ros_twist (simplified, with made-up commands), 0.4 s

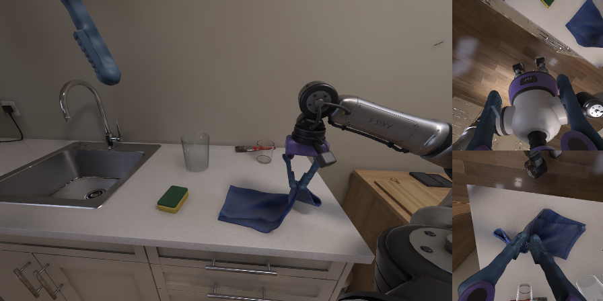R 280 -440 147, 1 0 -100, 80 60 1, 4. L 307 -32 417, 0 0 -100, 0 -100 0, 100. Camera 110 -59 421, 69 -58 -44, -64 -77 0

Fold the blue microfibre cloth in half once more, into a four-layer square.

right_twist: {linear: {x: 0.061, y: 0.052, z: 0.044}, angular: {x: -0.01, y: 0.02, z: 0.31}}
right_gripper: {position: 0.000}
left_twist: {linear: {x: 0.000, y: 0.000, z: 0.000}, angular: {x: 0.00, y: 0.00, z: 0.00}}
left_gripper: {position: 0.100}
